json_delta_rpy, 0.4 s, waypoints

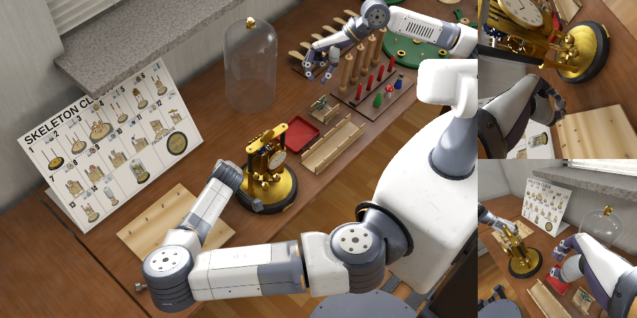R 509 -209 284, -24 52 -82, 91 42 0, 19, tips 15 30 124, 24 64 126, 6 64 125, -10 40 66, -21 39 60. L 526 151 95, 34 24 -91, -31 94 13, 12, tips 15 -27 124, 16 -63 126, 7 -45 63, -10 -43 56, -22 -42 51. Base. Camera -87 645 1322, 43 -40 -81, -70 -71 -2

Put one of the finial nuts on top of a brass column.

{"right": {"position": {"x": 0.1, "y": 0.2, "z": -0.1}, "grip": 0.19, "thumb": {"thumb_x": 0.0, "thumb_y": 0.1, "thumb_z": 0.0}, "middle": {"middle_x": -0.1, "middle_y": 0.4, "middle_z": -0.8}, "ring": {"ring_x": -0.1, "ring_y": 0.0, "ring_z": -0.2}, "little": {"little_x": 0.2, "little_y": -0.1, "little_z": 0.1}}, "left": {"position": {"x": 41.2, "y": -63.0, "z": 73.2}, "rotation": {"roll": -13.7, "pitch": 20.9, "yaw": 6.5}, "grip": 0.00, "thumb": {"thumb_x": 0.9, "thumb_y": -10.5, "thumb_z": -2.6}, "index": {"index_x": 1.5, "index_y": 11.0, "index_z": -3.1}, "middle": {"middle_x": -0.1, "middle_y": 0.2, "middle_z": 0.3}, "ring": {"ring_x": -0.2, "ring_y": 0.0, "ring_z": 0.3}, "little": {"little_x": 0.4, "little_y": 0.0, "little_z": 0.0}}}
